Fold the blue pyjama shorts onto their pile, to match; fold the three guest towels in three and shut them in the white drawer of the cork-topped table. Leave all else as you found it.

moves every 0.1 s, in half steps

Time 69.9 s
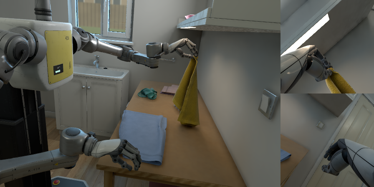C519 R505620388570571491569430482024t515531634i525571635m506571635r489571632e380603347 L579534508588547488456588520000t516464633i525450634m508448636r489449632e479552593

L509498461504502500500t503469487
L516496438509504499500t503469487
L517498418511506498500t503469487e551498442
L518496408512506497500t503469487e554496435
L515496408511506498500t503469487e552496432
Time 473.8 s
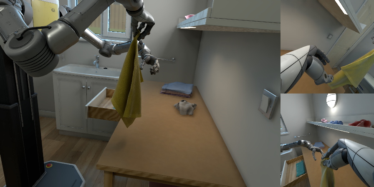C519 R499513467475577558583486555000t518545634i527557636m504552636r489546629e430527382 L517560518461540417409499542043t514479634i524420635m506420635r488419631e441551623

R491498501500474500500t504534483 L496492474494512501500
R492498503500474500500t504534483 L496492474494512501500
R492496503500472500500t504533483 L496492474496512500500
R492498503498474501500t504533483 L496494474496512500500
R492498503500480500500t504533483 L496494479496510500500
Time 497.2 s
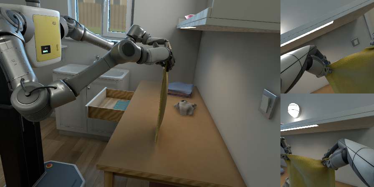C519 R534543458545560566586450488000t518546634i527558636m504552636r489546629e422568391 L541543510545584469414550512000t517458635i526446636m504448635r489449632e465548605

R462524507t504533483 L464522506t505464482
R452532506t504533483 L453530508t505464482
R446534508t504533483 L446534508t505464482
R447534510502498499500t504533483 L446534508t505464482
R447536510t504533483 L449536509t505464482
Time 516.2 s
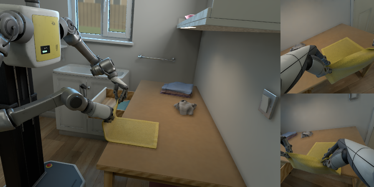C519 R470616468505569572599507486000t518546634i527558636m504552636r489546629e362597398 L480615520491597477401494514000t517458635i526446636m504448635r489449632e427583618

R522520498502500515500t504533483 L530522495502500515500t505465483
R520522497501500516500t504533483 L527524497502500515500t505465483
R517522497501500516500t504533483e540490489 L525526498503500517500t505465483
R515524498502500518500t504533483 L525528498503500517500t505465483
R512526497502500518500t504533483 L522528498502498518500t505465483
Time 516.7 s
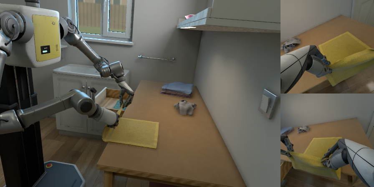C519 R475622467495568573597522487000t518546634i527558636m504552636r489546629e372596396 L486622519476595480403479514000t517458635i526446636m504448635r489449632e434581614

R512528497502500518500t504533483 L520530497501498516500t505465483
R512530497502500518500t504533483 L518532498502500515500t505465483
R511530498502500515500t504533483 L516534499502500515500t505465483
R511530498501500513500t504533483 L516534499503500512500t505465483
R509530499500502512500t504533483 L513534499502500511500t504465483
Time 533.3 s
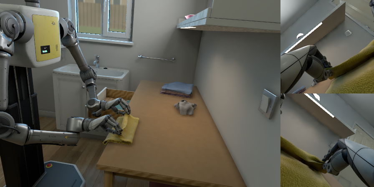C519 R485632462586550488549413493001t516534633i525552635m503551636r488551631e373603410 L493632518586549488451587507000t516467633i525452634m508449635r489449632e410600603

R474530504499500494500t503532487 L474528504500500496500t504468487
R479528504500500496500t503531487 L480524503500500496500t504468487
R485520502501500497500t503531487 L485522502500500496500t504468487
R491510501t503531487 Lt504468487
Rt503531487 L496504500t504468487
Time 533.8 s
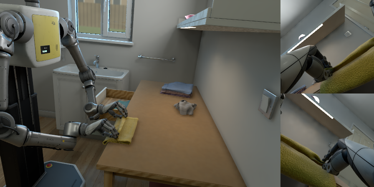C519 R482637463588547488546411493001t516534633i525552635m503551636r488551631e372604411 L490637519588546487454589507000t516467633i525452634m508449635r489449632e409601602

Rt503531487 Lt504468487
Rt503531487 Lt504468487
Rt503531487 Lt504468487
Rt503531487 Lt504468487
Rt503531487 Lt504468487
Rt503531487 Lt504468487
R499498498t503531487 Lt504468487
Rt503531487 Lt504468487
Rt503531487 Lt504468487
Rt503531487 Lt504468487
Rt503531487 Lt504468487
Rt503531487 Lt504468487
R497498499t503531487 L496498500t504468487
R491496501t503531487 L490496499500498500500t504468487
R485494502t503531487 L484494501t504468487
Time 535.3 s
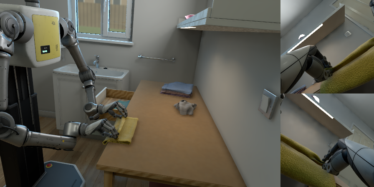C519 R481637463588547488546412493001t516534633i525552635m503551636r488551631e371604411 L489637519588547488454589507000t516467633i525452634m508449635r489449632e408601602

R482492502t503531487 L482492502t504468487
R487492501499498498500t503531487 L485494502t504468487
R491496501t503531487 Lt504468487
Rt503531487 Lt504468487
Rt503531487 Lt504468487
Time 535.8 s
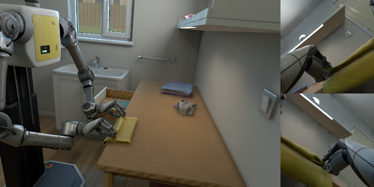C519 R479636463588546488546411494001t516534633i525552635m503551636r488551631e370603410 L487636519588547488454588506000t516467633i525452634m508449635r489449632e406601602

Rt503531487 Lt504468487
Rt503531487 Lt504468487
Rt503531487 L497498499498500501500t504468487
R498496501t502525491i496488494m503495496r500504500 L497496499t503474491i497508496m498504497r500496500
R498494501499500503500t501511497i499503499m503506498r500515503 L498494501501500502500t501488497i500493500m499493499r500488501
R497492502t500499500i499509499m503516499r500514500 L497492502501500502500t500499501i500483502m500484501r500485500
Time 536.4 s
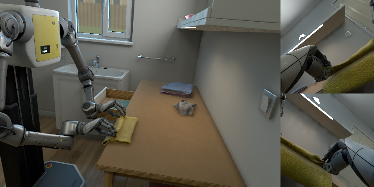C519 R479636463587547488547412494004t516537633i525557636m505557635r488561633e369603410 L487635519587548488453588507003t516464633i525446634m508443635r488441632e406601603

R496492500499502503500t499496501i500515501m502515500 L496492500t500502501i501481502m499484500r500491499
R496492500t499494502i500513500m501513501r500507499 L496492500499500503500t499505501i499484500m498488500r500492499
R497492502501500502500i500508500m500504500r500505500 L497492499i500494500m499496500
R498494501t500499500i500501499 Lt500501500i500500499
Rt500501500m500498500 Li500502500m500502500
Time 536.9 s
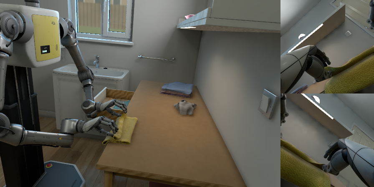C519 R478634463587549488548413493022t515532634i525570635m506570635r488570632e368603410 L486634519586549488452587506021t516468634i525430635m506430635r488430631e406601604

Ri500498500 Lm500501500
L498498501
hold
R493498500 L494498501500498500500
R488498500500498500500 L488498500500496500500
R482498502500496500500 L481498500500494500500
R478498502500494500500 L478498502500492500500
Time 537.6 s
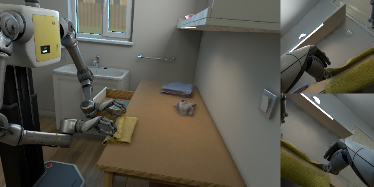C519 R477634463587549489548413494020t516532635i525569635m506569635r488570632e367603409 L484634519587549490451587505021t516468634i525431635m506431635r488430631e404602603

R474498504500494500500 L476498503502492499500
R474498504500494500500 L475498502502492499500
R474498504500494500500 L473500503499492498500
R475500502499494498500 L475500502499490498500
R475500502501492497500 L475500502501490497500
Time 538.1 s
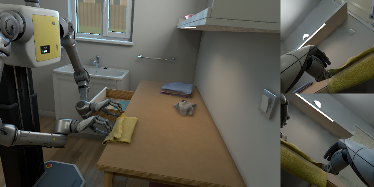C519 R470634464587549494549413497020t516532635i525569635m506569635r488570632e364601405 L478634520588548497452588502021t516468634i525431635m506431635r488430631e398604601

R476498503501492494500 L474498500501488497500
R474498504501490494500 L474498500501486494500
R474498504499490494500 L475498497500486493500
R476498503500490496500 L475498497501488494500
R477498505500490496500 L475498497500488496500
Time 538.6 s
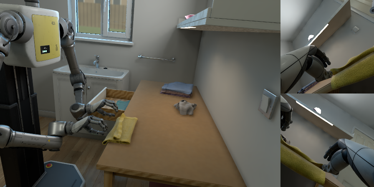C519 R464634465589545501545411501020t516532635i525569635m506569635r488570632e363599400 L472634520589545507456590497021t516468634i525431635m506431635r488430631e392607595

R475496506501490494500 L476496499500488496500
R475496506500490493500 L475496497501488494500
R479496504500492496500 L479498497501490494500
R486498504501494497500 L485498498500492496500
R492498503 L491498501499494498500
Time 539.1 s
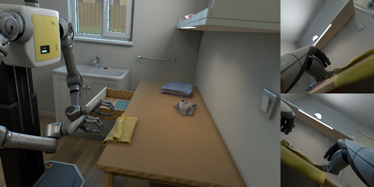C519 R459633467591541508541409503020t516532635i525569635m506569635r488570632e362596397 L467633519590541515460591493021t516468634i525431635m506431635r488430631e388609589

hold
hold
hold
R506492501500502504500 L506492499499504506500
R514482500500504512500 L516482495496506512500e513494518
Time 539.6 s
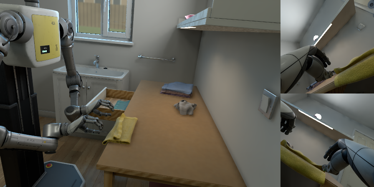C519 R460633467590542508542409503020t516532635i525569635m506569635r488570632e362596397 L467633519589542515459591493021t516468634i525431635m506431635r488430631e388609589

R524472501502506522500 L525472491494510520500
R532468501505506527500 L531466490493512526500
R534466502506508529500 L533466489492514529500
R535468499505508530500 L535468488490514530500
R535474499505508530500 L535474488490514530500
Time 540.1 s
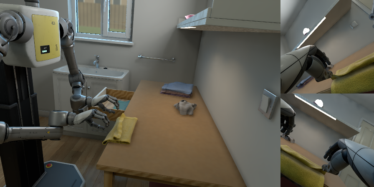C519 R467627466579562505562422497020t516532635i525569635m506569635r488570632e359597398 L475627516578562503438578493021t516468634i525431635m506431635r488430631e391607594

R536478501505508530500e512514523 L533480489490514530500
R538486500505506530500e524512520 L533488489492514529500
R540490501505504530500e537510514 L532492487495514529500
R539496499506504529500e546506509 L534494486496512531500
R538498500507502531500 L534498486496512531500
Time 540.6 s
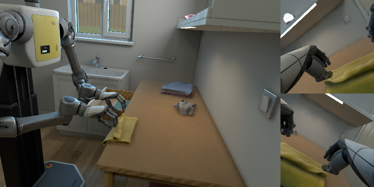C519 R477625466560580506580441490020t516532635i525569635m506569635r488570632e366600402 L483625512558581491419558497021t516468634i525431635m506431635r488430631e397606595

R539500502507502531500 L534498486496512531500
R540502501506502532500 L532502487499512532500e553488495
R540502501506502532500 L532502487499510532500e558486494
R539504499506502532500 L532506487499510532500
R537506498507502531500 L530506488497512533500
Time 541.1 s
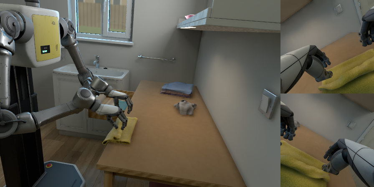C519 R487626466535593511593466486020t516532635i525569635m506569635r488570632e383597402 L491627508532593484406533505021t516468634i525431635m506431635r488430631e410603594

R535508499507502531500 L527506490497512533500
R533510500506500529500 L522510491499510529500
R530514503504500526500 L521516492500508526500
R527524502503498524500 L517528494500506523500
R524534501503498520500e545484505 L516534495501504521500
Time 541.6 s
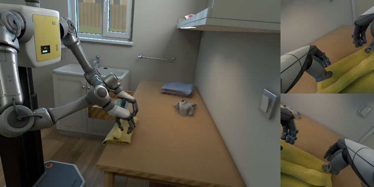C519 R494631466511598516598491485020t516532635i525569635m506569635r488570632e398593403 L496631505506598482401509513021t516468634i525431635m506431635r488430631e421599592

R519534500502498515500 L512534497502502515500
R512528500502498511500 L508526497502502511500
R506514501 L502516499e513494499
L498504501
hold
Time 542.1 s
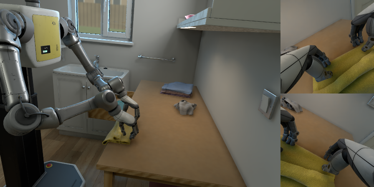C519 R497637466503598517599500487020t516532635i525569635m506569635r488570632e402592404 L498637504498599483401500514021t516468634i525431635m506431635r488430631e425597591

hold
R493500500498500501500 L496498500
R487500501 L489498502
R480500503 L483498503
R476498503 L479498504
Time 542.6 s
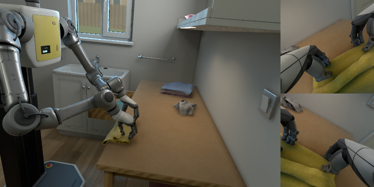C519 R495637467502599517599500487020t516532635i525569635m506569635r488570632e401592403 L496637505498599483401500514021t516468634i525431635m506431635r488430631e424598591

R476500503 L478498502
R476500503 L476500503
R476500503 L479500504
R474500504 L479500504
R474500504 L479500504501498502500
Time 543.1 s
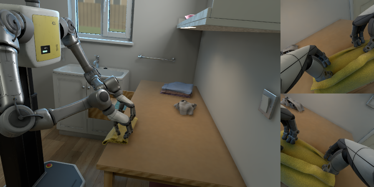C519 R489638467502599516599500486020t516532635i525569635m506569635r488570632e397594403 L491637506498599483401501514021t516468634i525431635m506431635r488430631e420599593

R474500504 L476500503
R476500503 L476498503
R476500503 L478498502
R476498503 L479500504
R474500504e490500495 L479500504
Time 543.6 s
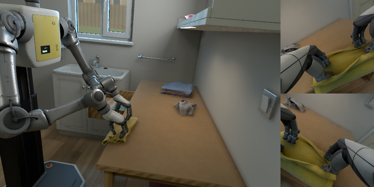C519 R483638468502599517599500486020t516532635i525569635m507569635r488570632e392595402 L486638506497599483401500513021t516468634i525431635m506431635r488430631e416601594

R474500504 L479500504
R476500503 L478500502
R476500503 L478500502
R474500504 L479500504
R474500504 L479500504e492500510
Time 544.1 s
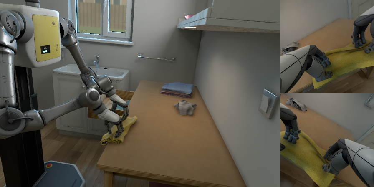C519 R477638469502599517599500487020t516532635i525569635m507569635r488570632e388596401 L481638507498599483401500513021t516468634i525431635m506431635r488430631e413602595

R476500503 L479500504
R476500503 L479500504
R474500504 L479500504
R474500504 L478500502
R476500503 L479498504
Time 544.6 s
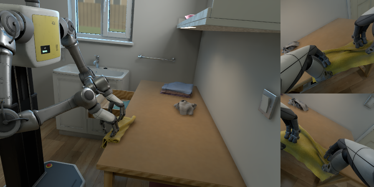C519 R472638470503599516599500486020t516532635i525569635m507569635r488570632e384597401 L475638508498599483401500513021t516468634i525431635m506431635r488430631e409602597

R479500504 L482498502
R485500502 L488500503
R492498503
hold
L497498499
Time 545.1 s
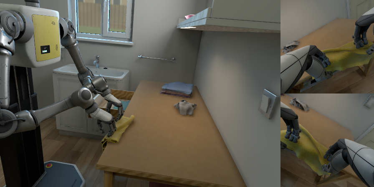C519 R469638470502599516599500486020t516532635i525569635m507569635r488570632e381597401 L473638508497599483401500513021t516468634i525431635m506431635r488430631e408603597

hold
hold
hold
hold
hold
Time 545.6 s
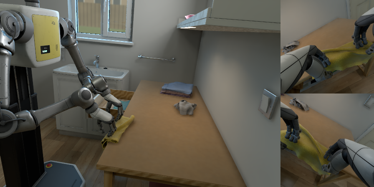C519 R469638470502599516599500487020t516532635i525569635m507569635r488570632e381597401 L473638508497599483401500513021t516468634i525431635m506431635r488430631e407603597

R502500499
R504502500
R511502498
R514502500e518496498
R518500498
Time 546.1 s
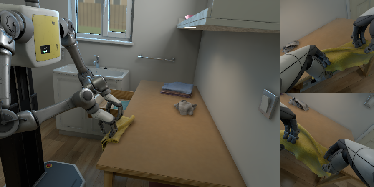C519 R471639470502599516599500487020t516532635i525568635m506568635r488570631e383597401 L473638508497599483401500513021t516468634i525431635m506431635r488430631e407603597

R518500498
R517498497m500501500
R515498498
R515498498
R516500499
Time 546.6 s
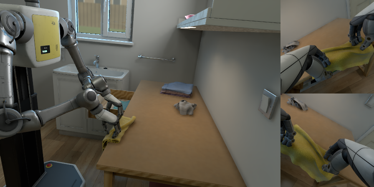C519 R475639469502599516599500487020t516532635i525568635m506568635r488569631e387596401 L473638508497599483401500513021t516468634i525431635m506431635r488430631e407603597

R518500498
R518498498m500502501
R517498497r501501500
R517498497
R517498497
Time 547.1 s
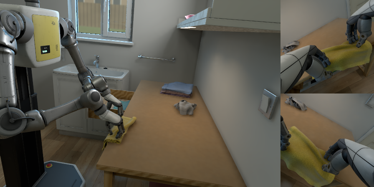C519 R480639469502599516599500487020t515532635i525568635m506569635r489569631e390595402 L473638508497599483401500513021t516468634i525431635m506431635r488430631e407603597

R516498499r500501500
R513498499
R509498499
R504498500r499500500
Rt500500499m500499500
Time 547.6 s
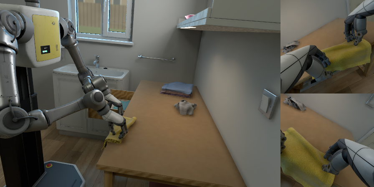C519 R483639468502599517599500487021t515532635i525568635m506570636r489570631e392595402 L473638508497599483401500513021t516468634i525431635m506431635r488430631e407603597

hold
hold
hold
R500502500
R504504500
R509502499
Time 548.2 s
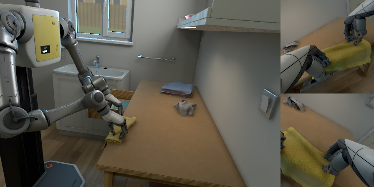C519 R484639468502599516599500486021t515532634i525568635m506569636r488570631e392595403 L473638508497599483401500513021t516468634i525431635m506431635r488430631e407603597

R513502499t500501501
R513500499
R513500499e516494499
R516498499m500501500
R518498498t501503499
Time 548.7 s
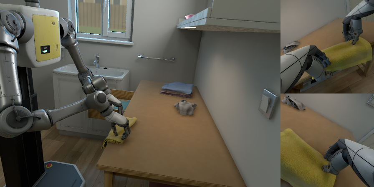C519 R488640468502599516599500487022t515530635i525568635m506569635r488570631e396594403 L473638508497599483401500513021t516468634i525431635m506431635r488430631e407603597

R515500498
R515500498t501504499
R515498498
R515498498
R513500499
